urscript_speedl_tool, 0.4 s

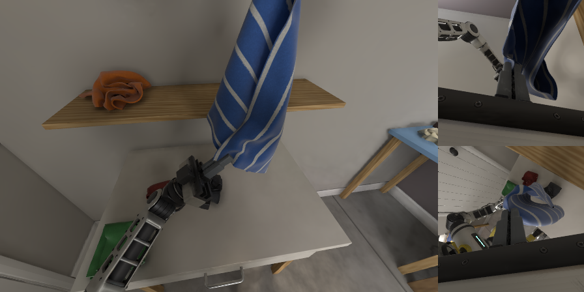R 102 -75 304, -65 76 -1, 48 42 77, 2. L 16 256 253, 78 -58 23, -29 0 96, 2. Base. Head -9 41. Camera 1355, 0 66 75, 100 0 0

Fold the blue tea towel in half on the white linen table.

speedl(in_tool([-0.064, 0.055, -0.022, -0.03, -0.13, 0.55]), a=5) # right
rq_move(255) # right
speedl(in_tool([-0.016, 0.000, -0.008, 0.02, 0.33, -0.02]), a=5) # left
rq_move(254) # left
set_base([0.000, 0.000, 0.000])
set_head([0.00, 0.00])
